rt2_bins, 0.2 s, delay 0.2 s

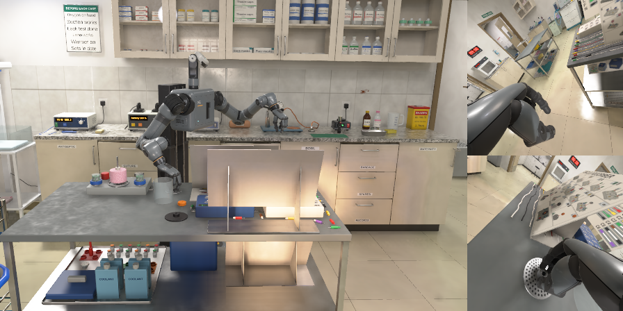R 244 -512 19, 0 1 -100, 99 16 0, 13, tips 17 35 123, 25 66 125, 6 62 124, -13 40 63. L 520 286 221, 1 0 -100, -95 30 -1, 12, tips 17 -27 123, 25 -66 125, 6 -44 75, -13 -40 67. Base. Camera 1360 -2064 656, -43 87 -24, 89 45 2

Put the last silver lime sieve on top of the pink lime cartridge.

0 127 127 143 128 128 124 254 128 128 128 128 128 128 128 128 128 128 128 127 128 128 128 128 128 128 223 128 128 128 128 128 128 128 128 128 128 128 128 128 128 128
